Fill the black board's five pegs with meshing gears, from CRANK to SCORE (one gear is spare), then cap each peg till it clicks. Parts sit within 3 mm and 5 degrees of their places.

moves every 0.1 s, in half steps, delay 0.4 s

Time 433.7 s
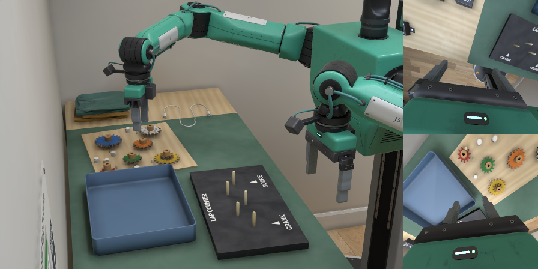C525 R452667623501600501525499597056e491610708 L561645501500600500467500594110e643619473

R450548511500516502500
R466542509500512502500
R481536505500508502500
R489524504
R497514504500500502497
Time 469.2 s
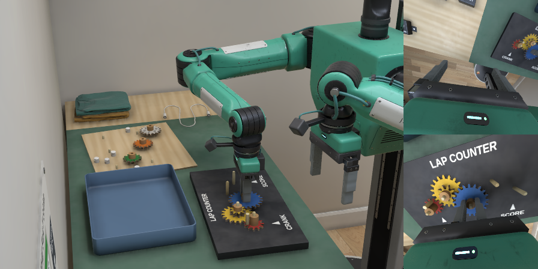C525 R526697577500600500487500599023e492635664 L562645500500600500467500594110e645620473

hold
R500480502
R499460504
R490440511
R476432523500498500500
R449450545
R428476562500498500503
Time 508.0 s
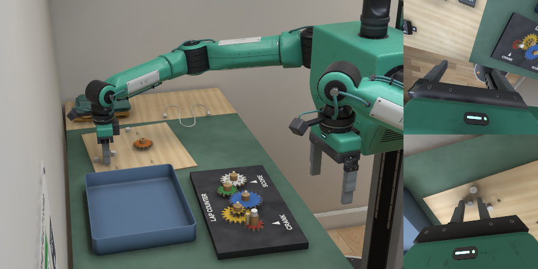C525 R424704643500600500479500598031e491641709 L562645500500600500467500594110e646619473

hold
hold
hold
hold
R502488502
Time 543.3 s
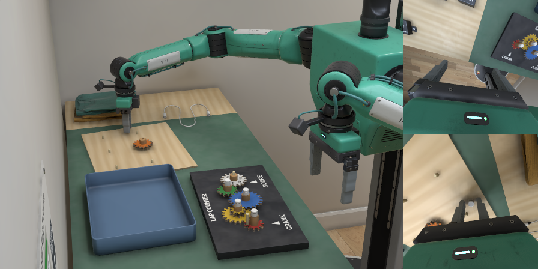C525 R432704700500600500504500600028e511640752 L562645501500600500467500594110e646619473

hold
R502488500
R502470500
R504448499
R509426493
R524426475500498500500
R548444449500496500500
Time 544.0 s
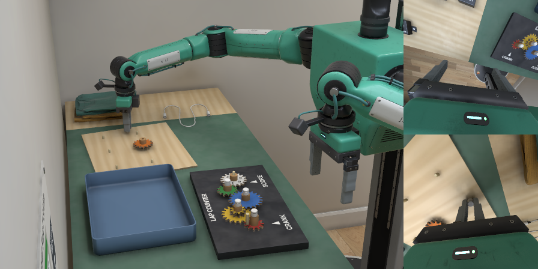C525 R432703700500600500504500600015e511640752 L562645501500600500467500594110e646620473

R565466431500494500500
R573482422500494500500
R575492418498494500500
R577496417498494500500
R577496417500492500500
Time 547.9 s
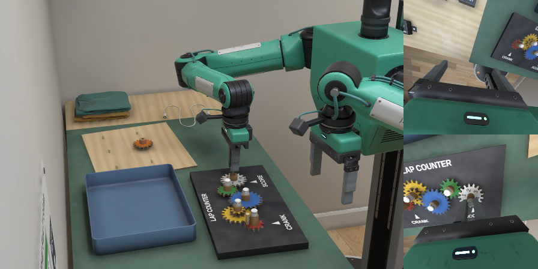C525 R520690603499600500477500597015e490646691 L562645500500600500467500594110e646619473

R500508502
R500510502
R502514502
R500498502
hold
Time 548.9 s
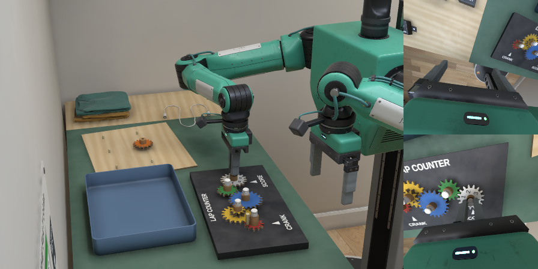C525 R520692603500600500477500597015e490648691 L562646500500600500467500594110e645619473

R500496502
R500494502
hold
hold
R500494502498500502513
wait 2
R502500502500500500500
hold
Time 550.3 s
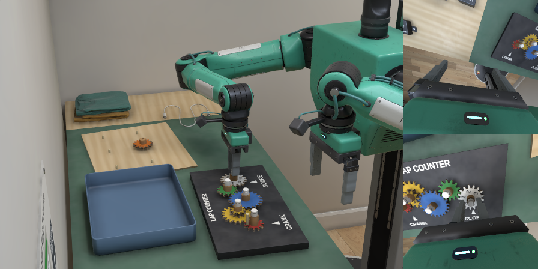C525 R520692603499600500477500597028e490648691 L562645500500600500467500594110e646619473

R502460502
R506436503
R511420506e491428493
R527414510e491418495
R540420514e495418493
R552436518e499426494
R552452518e502444490
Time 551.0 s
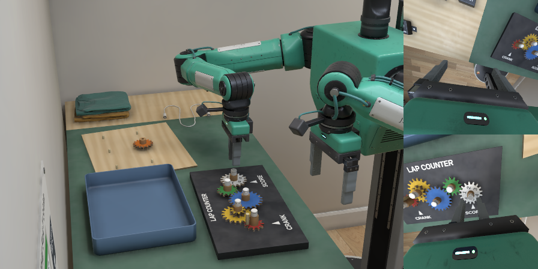C525 R521682603499600499477500597028e489643691 L562645500500600500467500594110e646619473

R546468517
R538476514
R527484510
R517490507
hold
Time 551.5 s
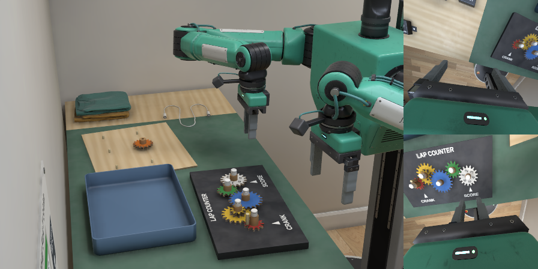C525 R532665607499600500477500597028e488623689 L562645500500600500467500594110e646619473

hold
hold
hold
hold
hold
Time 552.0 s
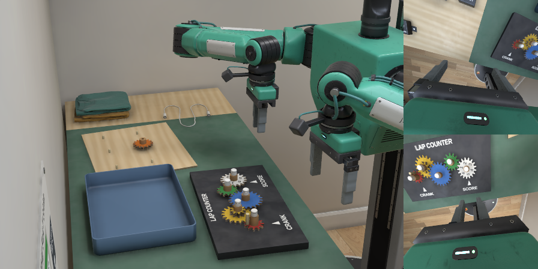C525 R537662608499600500477500597028e488620687 L562645500500600500467500594110e646619473

hold
hold
hold
hold
hold
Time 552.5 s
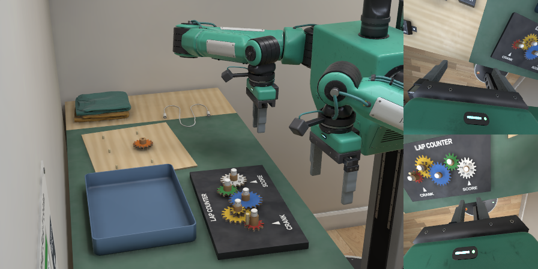C525 R537662608499600500477500597028e488620687 L562645500500600500467500594110e646619473

hold
hold
hold
hold
hold
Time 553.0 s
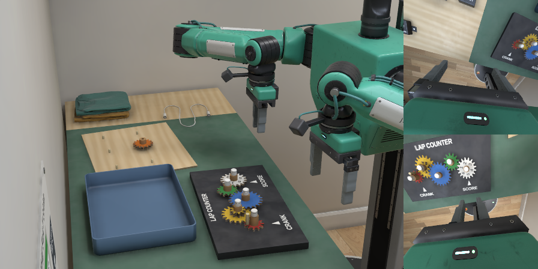C525 R537662608499600500477500597028e488620687 L562645500500600500467500594110e646619473

done
